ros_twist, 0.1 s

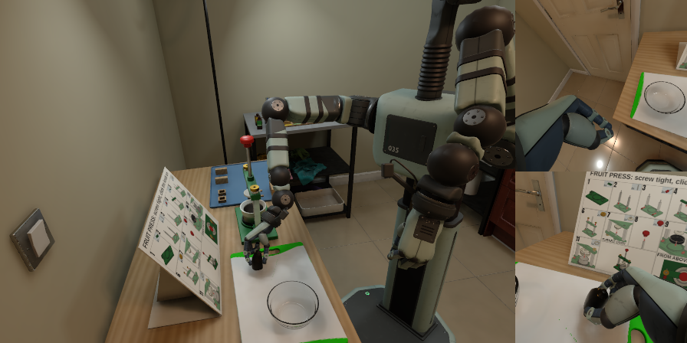R 581 -155 895, 34 54 -77, 81 -59 -6, 16, tips 12 19 104, 13 59 105, 5 37 56, -8 35 50. L 492 197 1110, -16 -44 -89, -80 -47 38, 0, tips 11 -31 104, 16 -40 105, 6 -37 58, -8 -35 51. Base. Camera 931 418 1529, -49 -75 -45, -81 58 -7

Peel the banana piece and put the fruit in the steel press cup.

right_twist: {linear: {x: -0.103, y: 0.033, z: -0.006}, angular: {x: 0.71, y: -0.36, z: 0.48}}
right_gripper: {position: 0.002}
right_thumb: {thumb_x: 0.000, thumb_y: 0.000, thumb_z: 0.000}
right_index: {index_x: 0.000, index_y: 0.000, index_z: 0.000}
right_middle: {middle_x: 0.000, middle_y: 0.000, middle_z: 0.000}
right_ring: {ring_x: 0.000, ring_y: 0.000, ring_z: 0.000}
left_twist: {linear: {x: 0.000, y: 0.000, z: 0.000}, angular: {x: 0.00, y: 0.00, z: 0.00}}
left_gripper: {position: 0.000}
left_thumb: {thumb_x: 0.000, thumb_y: 0.000, thumb_z: 0.000}
left_index: {index_x: 0.000, index_y: 0.000, index_z: 0.000}
left_middle: {middle_x: 0.000, middle_y: 0.000, middle_z: 0.000}
left_ring: {ring_x: 0.000, ring_y: 0.000, ring_z: 0.000}
cmd_vel: {linear: {x: 0.000, y: 0.000}, angular: {z: 0.00}}
